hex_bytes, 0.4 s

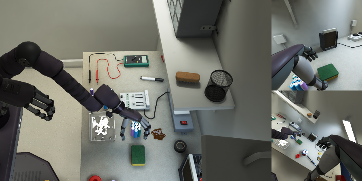R -272 786 521, 0 100 0, 100 0 9, 114, tips 15 -24 137, 21 109 141, 4 109 141, -13 110 136, -28 111 118. L 78 1276 721, 16 86 -49, -99 16 -3, 84, tips 15 8 139, 21 -92 141, 4 -92 141, -12 -93 136, -27 -96 121. Camera 2242, 5 79 61, 100 -7 0

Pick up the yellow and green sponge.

8007FB7FE800800800000800800800800800800800800800800800800800800800800800800800800800427800800800800800800800800800800800800800800800
